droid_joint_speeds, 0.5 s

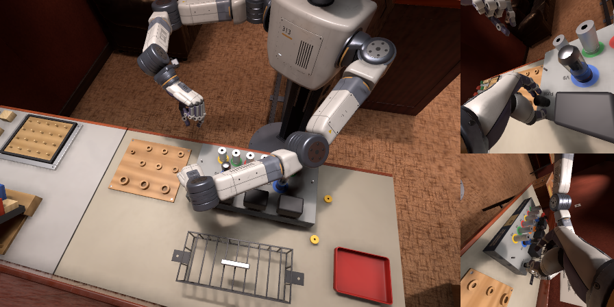R joints 84 49 -76 100 122 -61 -86, 538 -97 206, 40 32 -86, -51 86 9, 12, tips 15 27 125, 15 66 125, 7 43 74, -10 41 66, -21 39 59. L joints 72 5 -45 39 84 -92 -91, 663 27 95, 12 -9 -99, 42 91 -3, 36, tips 15 -22 125, 23 -73 125, 6 -73 125, -10 -41 62, -22 -39 57. Torso joints 666. Base. Camera 775 334 854, -32 -35 -88, -69 73 -4

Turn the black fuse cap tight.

[0.00, 0.00, 0.00, 0.00, 0.01, 0.00, -0.01, 0.87, 0.000, 0.000, 0.000, 0.000, 0.000, 0.000, 0.000, 0.000, 0.000, 0.000, 0.000, 0.000, 0.000, 0.000, 0.000, -0.08, 0.09, -0.05, 0.34, -0.04, 0.22, 0.50, 0.62, 0.000, 0.000, 0.000, 0.000, 0.000, 0.000, 0.000, 0.000, 0.000, 0.000, 0.000, 0.006, 0.000, 0.000, 0.005, -0.002, 0.000, 0.000, 0.000]
